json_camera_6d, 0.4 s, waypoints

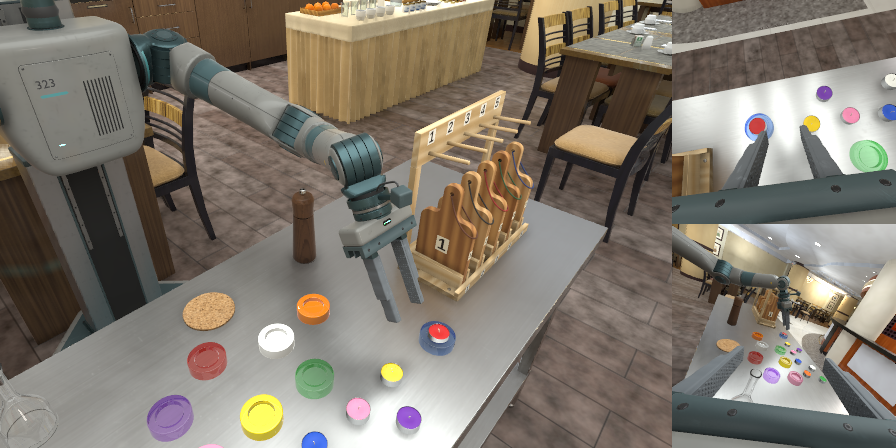R -475 155 485, 91 -6 40, 40 28 -87, 128. L 116 137 733, 33 92 21, -71 39 -58, 52. Camera 634, 2 -82 -57
{"right": {"position": [-0.475, 0.155, 0.485], "rotation": [0.058, -0.957, -0.285, 0.404, 0.283, -0.870], "gripper": 0.128}, "left": {"position": [0.116, 0.137, 0.733], "rotation": [0.619, -0.041, -0.784, -0.712, 0.390, -0.584], "gripper": 0.052}}

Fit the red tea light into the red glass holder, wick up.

{"right": {"position": [-0.475, 0.155, 0.485], "rotation": [0.058, -0.957, -0.284, 0.404, 0.283, -0.870], "gripper": 0.128}, "left": {"position": [0.187, 0.153, 0.755], "rotation": [0.686, -0.071, -0.724, -0.633, 0.431, -0.643], "gripper": 0.056}}
